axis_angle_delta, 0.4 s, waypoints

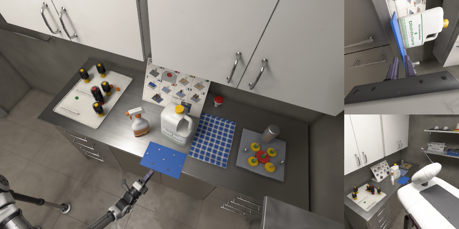R 827 -308 1, 98 21 -1, 1 1 100, 17. Base. Camera 695 -600 1124, 36 39 -85, 77 -64 3

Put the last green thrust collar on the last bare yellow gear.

position: 0.0 0.7 13.8; rotation: -0.05 1.00 -0.06 0.6
base: 0.0 0.0 0.0
